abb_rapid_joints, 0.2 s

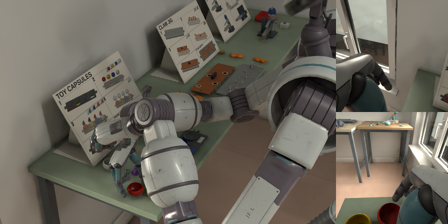R joints 63 14 -52 88 75 -72 -9, 600 177 27, -45 19 -87, 38 93 1, 42, tips 22 15 153, 22 101 155, 8 55 93. L joints 40 38 -11 135 24 -97 79, 636 240 227, 30 -40 -87, -79 -61 0, 40, tips 22 -17 153, 22 -99 155, 8 -54 92. Torso joints 481. Camera -48 1286 1113, 36 -77 -53, -91 -42 -1
T_ROB_R: MoveAbsJ [62.7,14.4,-52.1,88.0,74.9,-72.3,-8.9], vmax, fine, tool0;
T_ROB_R: g_MoveTo 42.2;
T_ROB_R: Set_thumb [21.7,15.2,153.3];
T_ROB_R: Set_index [21.7,101.1,154.6];
T_ROB_R: Set_middle [8.3,54.6,93.0];
T_ROB_L: MoveAbsJ [40.0,37.6,-10.9,135.1,23.5,-96.7,79.0], vmax, fine, tool0;
T_ROB_L: g_MoveTo 39.8;
T_ROB_L: Set_thumb [21.7,-16.6,153.3];
T_ROB_L: Set_index [21.6,-99.5,154.8];
T_ROB_L: Set_middle [8.5,-54.1,92.4];
Set_torso [481.2];

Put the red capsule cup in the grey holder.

T_ROB_R: g_MoveTo 40.4;
T_ROB_R: Set_thumb [21.7,17.2,153.3];
T_ROB_R: Set_index [21.7,99.1,154.6];
T_ROB_R: Set_middle [8.3,54.6,93.1];
T_ROB_L: g_MoveTo 39.6;
T_ROB_L: Set_thumb [21.6,-16.7,153.3];
T_ROB_L: Set_index [21.6,-99.3,154.8];
T_ROB_L: Set_middle [8.5,-54.6,91.8];
